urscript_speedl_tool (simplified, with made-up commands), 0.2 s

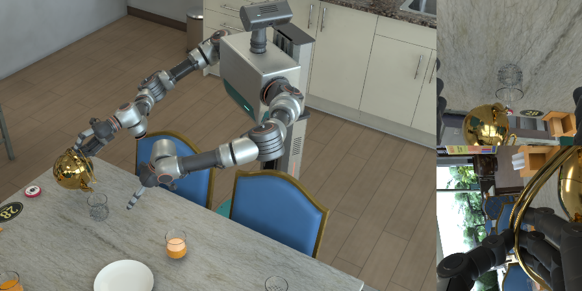R -496 1220 1574, -76 26 -60, 17 96 21, 0, tips 0 -1 142, 23 15 147, 0 7 146, -23 11 144. L -248 1298 1428, -40 90 18, -42 0 -91, 126, tips 0 76 145, 23 -74 147, 0 -74 147, -23 -74 147. Base. Camera 1490, 1 61 80, 100 -2 0

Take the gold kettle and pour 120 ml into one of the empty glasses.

right: speedl(in_tool([-0.008, -0.003, 0.001, 0.02, 0.02, -0.06]), a=5)
right: rq_move(255)
right: set_thumb([0.000, 0.000, 0.000])
right: set_index([0.000, 0.000, 0.000])
right: set_middle([0.000, 0.000, 0.000])
right: set_ring([0.000, 0.000, 0.000])
left: speedl(in_tool([0.000, 0.000, 0.000, 0.00, 0.00, 0.00]), a=5)
left: rq_move(0)
left: set_thumb([0.000, 0.000, 0.000])
left: set_index([0.000, 0.000, 0.000])
left: set_middle([0.000, 0.000, 0.000])
left: set_ring([0.000, 0.000, 0.000])
set_base([0.000, 0.000, 0.00])
